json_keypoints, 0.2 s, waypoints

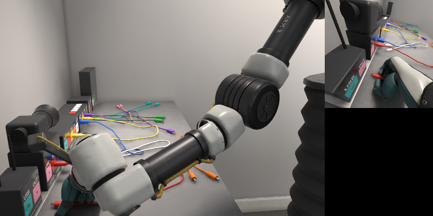R 532 -422 776, 39 -27 -88, -57 -82 0, 6, tips 18 31 106, 18 60 108, 7 44 75, -10 40 66, -22 39 59. Base. Camera 652 95 1132, -58 -77 -26, -80 60 0
{"arm": {"points": [485.3, -389.3, 882.0, 539.5, -410.8, 776.4, 524.9, -432.2, 776.4], "thumb": [17.9, 31.4, 106.1], "index": [18.1, 60.4, 107.6], "middle": [6.7, 44.0, 74.6], "ring": [-10.1, 40.0, 65.8], "little": [-21.8, 38.8, 59.2]}, "base": [0.0, 0.0, 0.000]}

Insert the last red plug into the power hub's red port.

{"arm": {"points": [485.1, -389.2, 881.0, 538.1, -412.3, 775.3, 525.8, -430.2, 775.3], "thumb": [17.9, 34.4, 106.1], "index": [19.1, 55.4, 107.6], "middle": [6.6, 44.1, 74.2], "ring": [-10.2, 40.1, 65.3], "little": [-21.2, 39.1, 58.5]}, "base": [0.1, 0.0, 0.000]}
